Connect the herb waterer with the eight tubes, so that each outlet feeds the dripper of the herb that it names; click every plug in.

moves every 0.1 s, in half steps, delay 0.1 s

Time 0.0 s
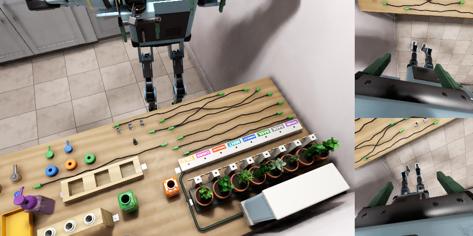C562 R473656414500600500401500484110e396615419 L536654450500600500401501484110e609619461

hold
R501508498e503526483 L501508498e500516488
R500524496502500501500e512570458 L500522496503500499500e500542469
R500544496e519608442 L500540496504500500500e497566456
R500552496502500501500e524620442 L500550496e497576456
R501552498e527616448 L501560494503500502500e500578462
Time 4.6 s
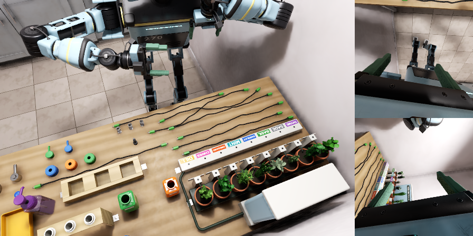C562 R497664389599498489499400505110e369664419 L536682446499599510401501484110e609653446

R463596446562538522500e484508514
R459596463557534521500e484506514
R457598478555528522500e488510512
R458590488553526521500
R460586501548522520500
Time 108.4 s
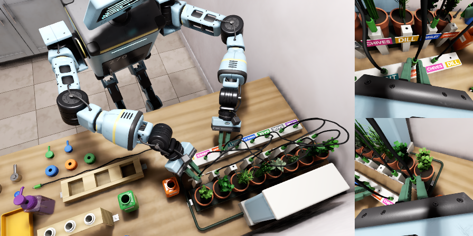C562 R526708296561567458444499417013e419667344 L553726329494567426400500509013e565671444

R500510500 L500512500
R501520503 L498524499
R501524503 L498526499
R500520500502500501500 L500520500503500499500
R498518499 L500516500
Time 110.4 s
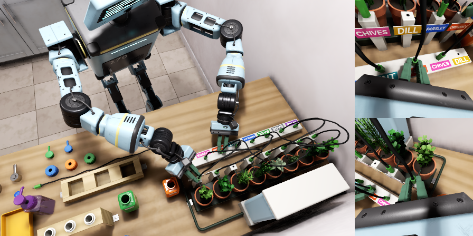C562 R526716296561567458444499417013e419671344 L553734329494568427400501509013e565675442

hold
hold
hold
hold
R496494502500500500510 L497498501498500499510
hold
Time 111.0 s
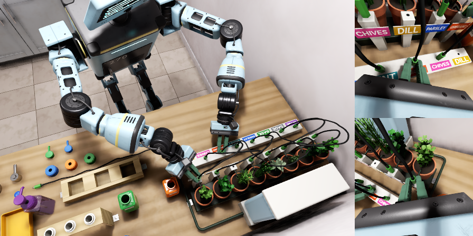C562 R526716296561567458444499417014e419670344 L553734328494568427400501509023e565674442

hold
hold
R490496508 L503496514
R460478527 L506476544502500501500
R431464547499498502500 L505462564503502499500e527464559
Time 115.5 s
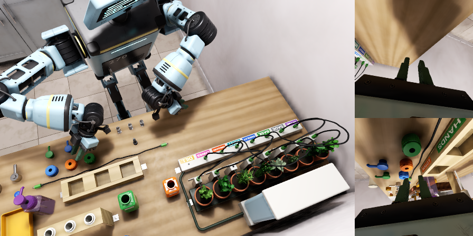C562 R404723319452574453569500428023e356658346 L516724383559574532452499588023e527647417

B506486487
B509479480
B512473474
B513469471
R500500500 B514468470
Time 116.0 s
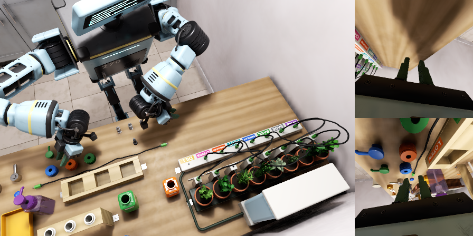C562 R385723311448574457563500423023e339658342 L502724366561574528460499591023e515647399

B513471472
B511475476
B508480481
B505488488
hold
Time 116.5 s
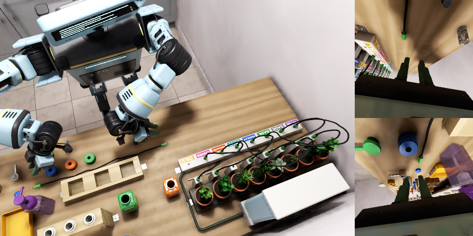C562 R363723304445574462557500418023e321658339 L484724349564574523467499594023e501647381

hold
hold
hold
hold
hold
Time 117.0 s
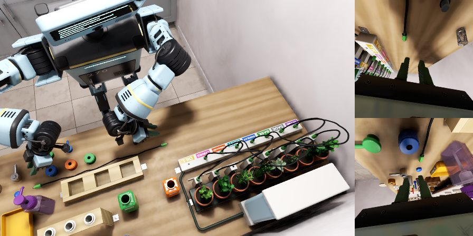C562 R364723305445574461557500418023e321658339 L485724349564574522467499594023e502647382

hold
R502504497 L502504497
R507524476 L509524477
R516546456 L516546456
R517556454 L517556454
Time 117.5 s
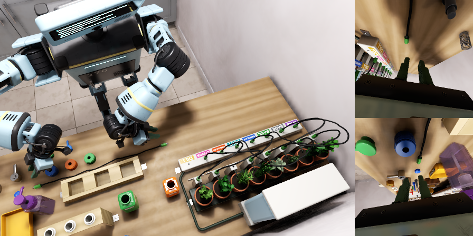C562 R366728300445574462557500418023e325660337 L486729344564574523467499594023e500652379

R514554466 L514554466
R505532484 L508532484
L500510496
hold
hold
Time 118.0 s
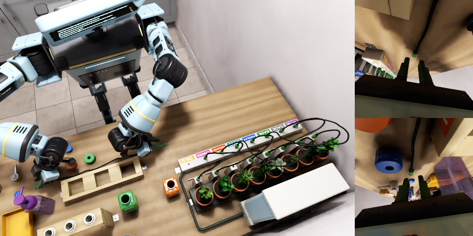C562 R367735295445574461557500418023e328663334 L488737340564574522467499595023e499659377

hold
hold
R495502497500500500504 L513512506
R487504494 L524526510e513506501
R485506493 L521532508e510512499
R485506493 L510530504e502514497
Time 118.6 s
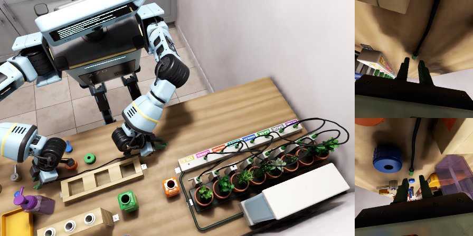C562 R365736294445574461557500418027e327664335 L492741341564574522467499595023e501660377

R489512495 L503522502
R492520498 L500514500
R497526498
R498526499e500524496
R501522498e500526496
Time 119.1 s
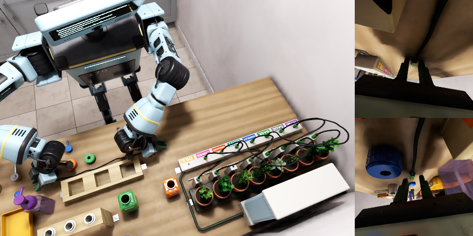C562 R363741294445574461557500418027e326667334 L492744341564574522467499595023e501662377

R500514500
R500506500
hold
hold
R500504500502500501473 L500504500500500500477
hold
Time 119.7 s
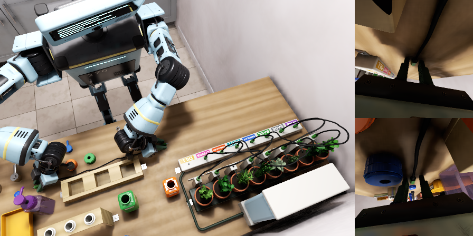C562 R363743293445574461557499418025e326669334 L492744341564574523467499595023e501662377

hold
hold
hold
hold
R503466511510500487500 L501466506495500516500
R508432521517500475500 L502432515488500530500
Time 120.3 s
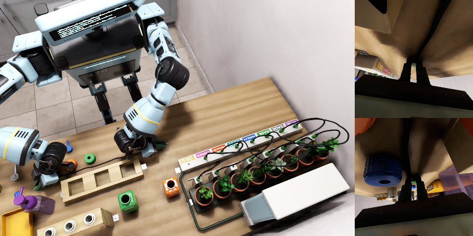C562 R364741294447576463557500418013e324668335 L492742342561576522467499595013e504660378

R514422539519500469500 L504420535486500534500e587426561
R514434553521500470500 L506434551488500535500e587440568
R517440557523500470500 L510440553488500535500e595454579
R520444555523502470500 L510442553488498535500e590468583
R527446552518504471500 L516444550487496532500e582474588
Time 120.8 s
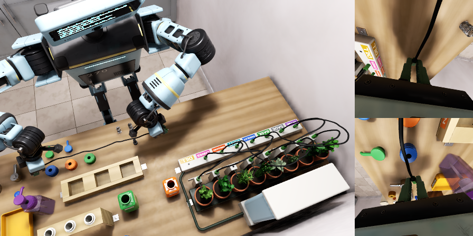C562 R368722307472594480557500418013e310664345 L494724354532594511467500594013e529644398

R536450545515506472500 L525450543487492529500
R550462538511510474500 L538458533485486524500
R562470529509514475500 L549464523482482517500e571524583
R575478523505518477500e523478486 L561470516481476512500
R583482518502522478500e533474480 L568476511482472510500
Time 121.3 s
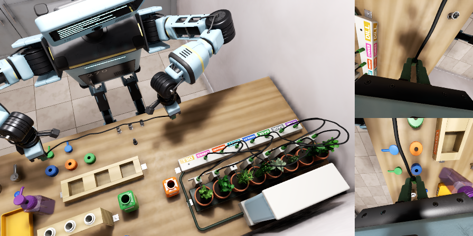C562 R383712317495599490547494412013e311660346 L505712363511599498453507588013e549646421

R585484515500522477500 L570474508479472511500e548538579
R586484513500522477500 L570476508479472511500e544546577
R589488512501522479500 L567480506480470509500
R591490512499522478500 L561478500481472507500
R595496509499520478500 L553484495481474507500
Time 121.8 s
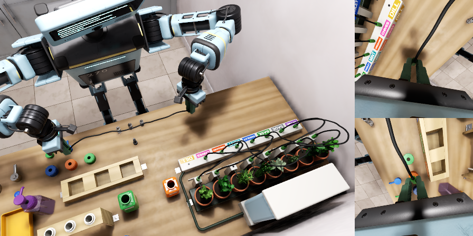C562 R407708321513599489525486404013e323655339 L523706364505598481430517570013e559655441

R598500509501520479500e558486475 L543488487481476507500
R604506507501520479500e567484475 L536494480484478507500
R607510505500518481500 L529498476484478507500
R607512505500518481500 L524500472484478507500
R609512506498518480500 L522498471484478507500
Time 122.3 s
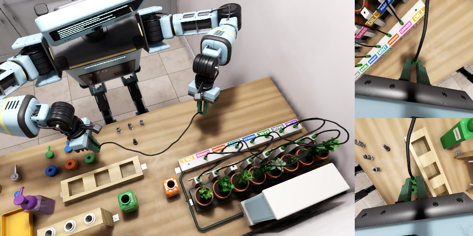C562 R436710323529595486504484401013e342653332 L532704358504594467416521550013e561659447

R609512506498518480500e585498484 L523498474484478507500
R610512504500518481500e585498489 L523500474484480507500
R610512504500518481500e585506491 L524500472484480507500
R608512503500518481500e588512495 L524498472486478508500
R608512503498518480500e589512501 L524498472486478508500
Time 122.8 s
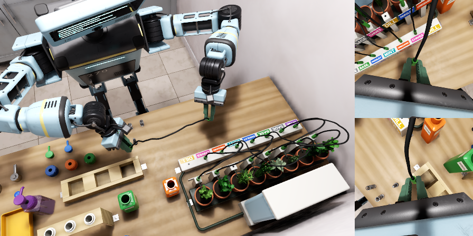C562 R467714325542588480484485402013e367654328 L539704351505589455406520528013e561661448

R608512503498518480500e590512506 L524498472484478507500
R608512503500520481500e590516511 L525498475484478507500
R608510500500520481500e589522515 L524498472484480507500
R600514498497518482500e581528517 L526502465484480507500
R590514492497518482500e575526520 L529504452484478507500
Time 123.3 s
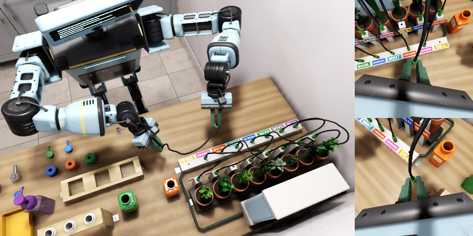C562 R496717326553580471465490407013e391659331 L546704343510582444401516506013e562663447

R578514484499516483500e561526519 L531508439481476507500
R565516479499516483500 L533512427481474507500
R553518471499516483500 L537516413481474507500e489500442
R544518466498516485500 L538516404480474509500e485504430
R541518464498516485500 L538516399479472508500e480510422
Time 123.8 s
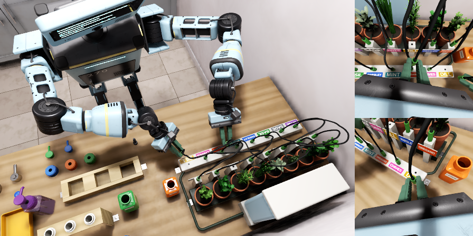C562 R514722320560571462450496414013e405667336 L555707321518573434402507480013e559663433

R538516469499514486500 L537516405480474506500e478516425
R523512481501510491500 L524512442488484504500e484512453
L507500481
hold
hold
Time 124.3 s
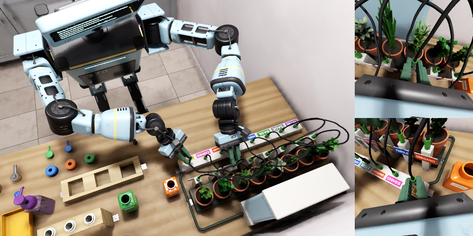C562 R519724316561567458443500418013e409671338 L560710308525568430405501468013e556665423

R498502499
hold
hold
hold
hold
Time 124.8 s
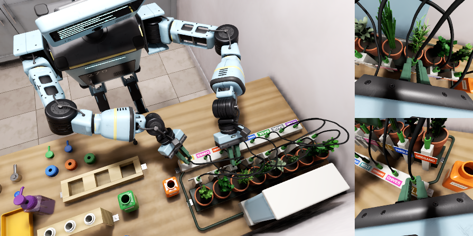C562 R519724316561567458443500418013e409672338 L560710308524568431405501468013e556665423

hold
hold
R503512499 L499512502
R503522499 L498524503
R503522499 L499526502
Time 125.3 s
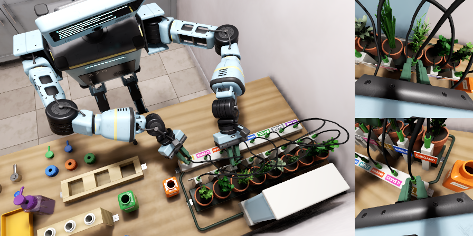C562 R519726316561567458443500418013e409673338 L560712309524568431405501468013e556666423

R503518499 L500518500
R500518500 L500516500
R500518500 L500520500
R500522500502500501500e505506503 L500526500
R501534498502500504500 L500540500503500502500
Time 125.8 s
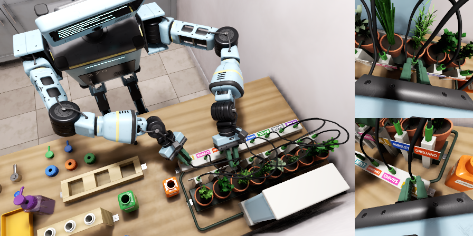C562 R519730316562566458444500417013e410675338 L560716309525566430405501468013e556668423

R501546498 L501556498508500502500
R501556498505500508500 L501566498511500505500
R501558498 L501568498
R501554498508500510500 L501566498
R501536498506500509500 L500548500513500506500
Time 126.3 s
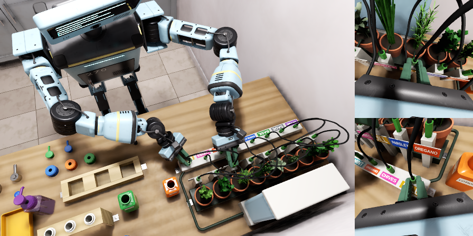C562 R519732316563565457443500418013e410677338 L560718309525565428405501468013e556670422

R501522498505500508500 L500530500510500504500
R501508498504500505500 L500512500e498490499
R500498500 L500500500505500503500e498486499
R500494500 L498496499
hold
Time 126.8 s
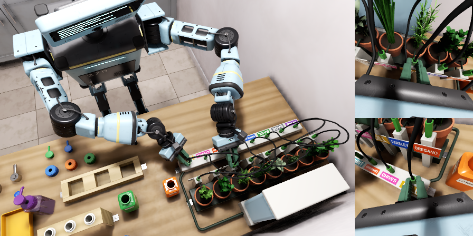C562 R519732316561567458444500417013e410676338 L560718309525568431405501467013e556669422

hold
hold
hold
hold
hold
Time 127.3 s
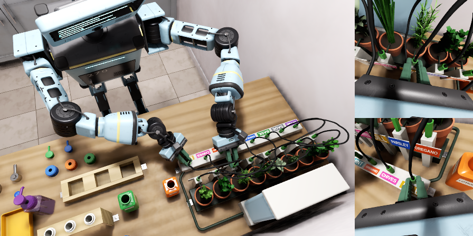C562 R519732316561567458443500418013e410676338 L560718309525568431406501467013e556668422

R500494500498500499517 L499496502498502499517
hold
hold
hold
hold
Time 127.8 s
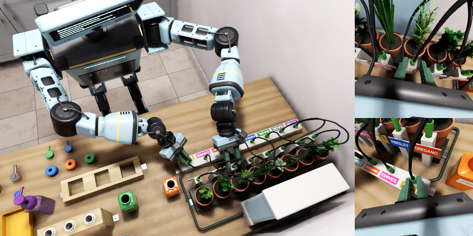C562 R520730316561567458443500418029e410676338 L560717309524567430405501468030e556668423

hold
R494504501 L498500503
R472484518 L488484530
R447462536e454454476 L476464565
R435444545 L468458586
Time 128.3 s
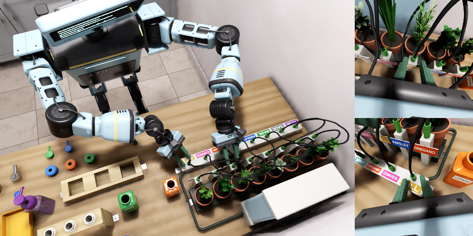C562 R514727319561567458443500418030e405671335 L557713315524567430405501468030e559667429

R435438545 L466466594
R442438542 L467472592e514496577
R444438538 L468474591e510494579
R443436540 L467472592
R442434542 L466470594
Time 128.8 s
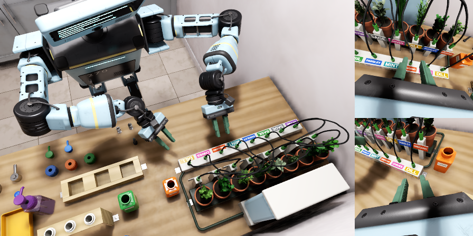C562 R498709331562566458443500418030e390658332 L548704341524567430405501468030e563667452

R443438540e454450502 L466472594
R445440536e456450506 L467474588
R464460525e471466506 L480482556
L493494519
R500502500
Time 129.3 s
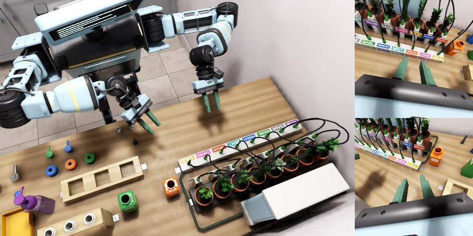C562 R486697339561567458443500418030e381648332 L541698359524567430405501468030e563670466

hold
hold
hold
hold
R501500498
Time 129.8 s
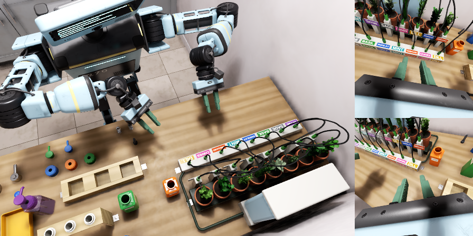C562 R487697339561567458443500418030e381648332 L542699359524567430405501468030e563670466

hold
hold
hold
hold
hold
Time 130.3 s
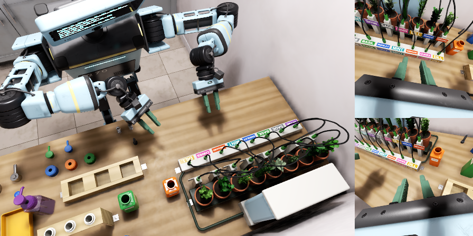C562 R487697338561567458443500418030e381648332 L542699359524567430405501468030e563670466

hold
hold
hold
